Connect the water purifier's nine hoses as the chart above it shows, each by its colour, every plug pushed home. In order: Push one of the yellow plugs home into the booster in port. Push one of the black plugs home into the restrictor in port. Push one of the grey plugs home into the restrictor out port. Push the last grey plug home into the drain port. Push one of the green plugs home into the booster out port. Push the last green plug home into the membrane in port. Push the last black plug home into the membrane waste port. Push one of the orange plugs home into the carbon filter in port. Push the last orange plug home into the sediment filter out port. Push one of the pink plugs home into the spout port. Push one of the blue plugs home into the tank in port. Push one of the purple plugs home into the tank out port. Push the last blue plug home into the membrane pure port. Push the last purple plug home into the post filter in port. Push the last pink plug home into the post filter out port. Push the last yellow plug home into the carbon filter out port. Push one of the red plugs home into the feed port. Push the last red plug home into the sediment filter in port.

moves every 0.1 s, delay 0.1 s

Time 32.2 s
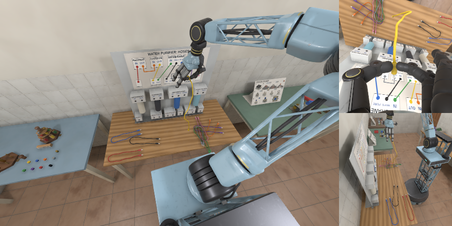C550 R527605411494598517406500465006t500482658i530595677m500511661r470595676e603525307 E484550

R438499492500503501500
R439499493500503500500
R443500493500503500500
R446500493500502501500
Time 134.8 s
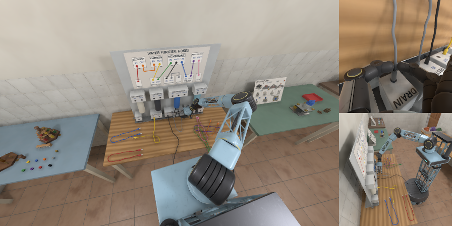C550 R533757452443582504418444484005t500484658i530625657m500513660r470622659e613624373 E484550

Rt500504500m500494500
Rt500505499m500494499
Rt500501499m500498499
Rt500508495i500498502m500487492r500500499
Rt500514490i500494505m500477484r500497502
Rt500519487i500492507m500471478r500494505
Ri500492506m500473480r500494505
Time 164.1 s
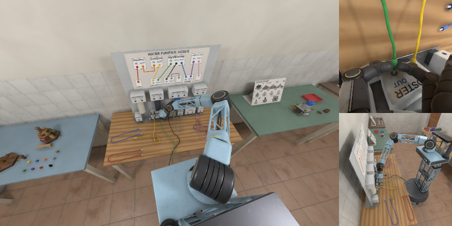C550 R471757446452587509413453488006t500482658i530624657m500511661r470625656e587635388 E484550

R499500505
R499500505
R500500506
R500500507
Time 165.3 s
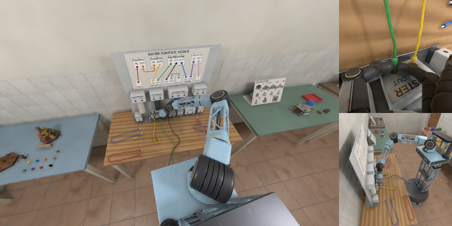C550 R470757448452587512412453488006t500482658i530624657m500511661r470625656e585634389 E484550

R501497505
R501497507e502506499
R500498508e502507499
R500498508e500504500
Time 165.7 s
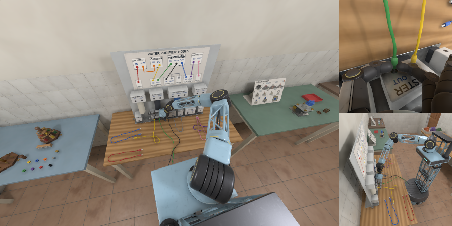C550 R470757448452587512412454487007t500482658i530624657m500511661r470625656e585634389 E484550

Re500502500
Ri500503497r500501499
Rr500499501
Rr500497503
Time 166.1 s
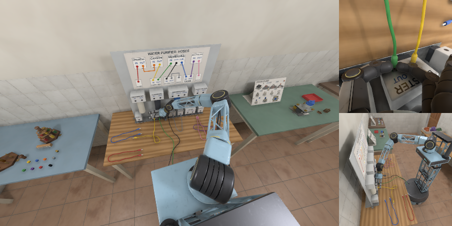C550 R470756449452587513412453487006t500482658i530624657m500511661r470626656e585634389 E484550

Rt500507496i500502498m500489493r500499502
R501499503t500502499i500501499m500496498
R501499502t500499500i500501500m500501500r500502498
R501499501i500501500r500495504
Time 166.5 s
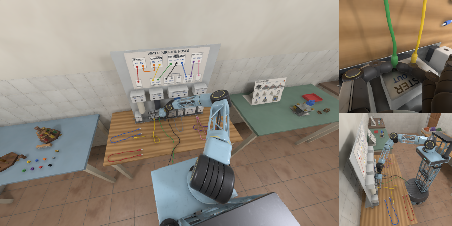C550 R470756449452587513412454487007t500481658i530624658m500512661r470624657e585634389 E484550

R501500500499500501500t500499500m500501500r500502498
R501501496498499501500t500498500m500501500r500503497
R501502492498498500500t500496500m500503500r500506494
R501503487498496500500t500494500m500508500r500502498
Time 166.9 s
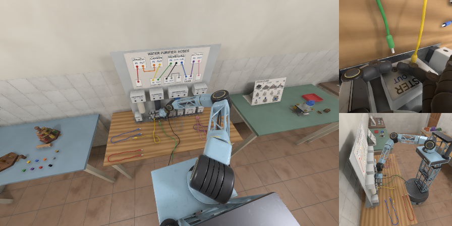C550 R471756448452587512413453486009t500480658i530625657m500513661r470622660e586634388 E484550

R501504483498495500500t500496500m500507499r500502498
R502504482498496500500t500499500r500503497
R502503484498496500500t500502500r500503497
R501502491t500502500
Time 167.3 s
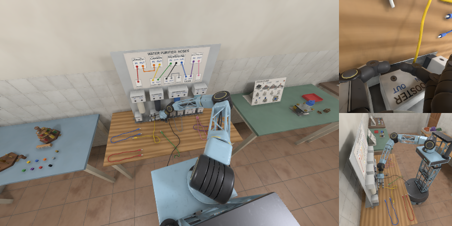C550 R471758441451587507414453482020t500476658i530624657m500520660r470620661e588635387 E484550

Rr500503497
Rr500503497
hold
Rr500503497
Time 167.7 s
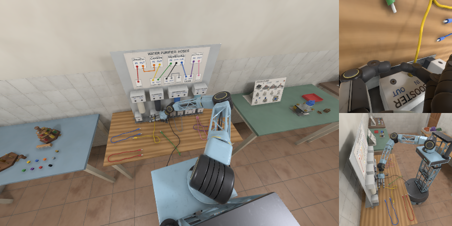C550 R471758439451587506414453481019t500478658i530624657m500520660r470619662e589636387 E484550

Rr500506494
hold
hold
hold
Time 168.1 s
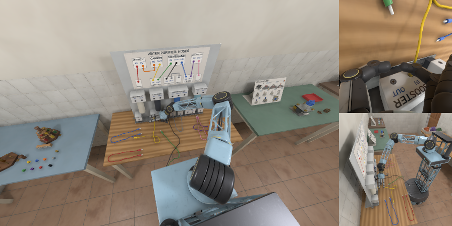C550 R471758440451587506414453481019t500478658i530624657m500520660r470619662e589636387 E484550

hold
hold
hold
hold
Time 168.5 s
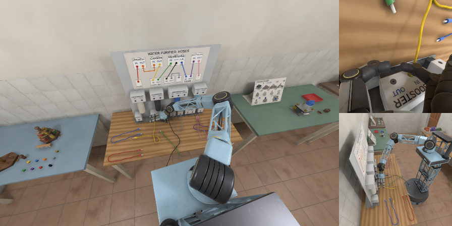C550 R471758440451587506414453481019t500478658i530624657m500520660r470619662e589636387 E484550

hold
hold
hold
hold
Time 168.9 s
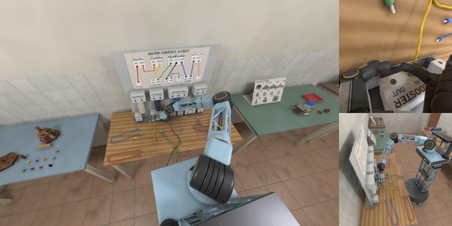C550 R471758440451587506414453481019t500478658i530624657m500520660r470619662e589636387 E484550

hold
hold
hold
hold
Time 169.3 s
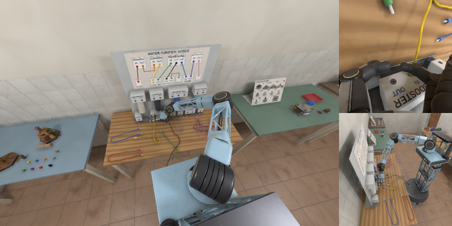C550 R471758440451587506414453481019t500478658i530624657m500520660r470619662e589636387 E484550

hold
hold
hold
hold
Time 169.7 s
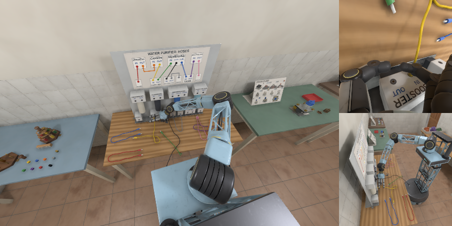C550 R471758440451587506414453481019t500478658i530624657m500520660r470619662e589636387 E484550

hold
hold
hold
hold
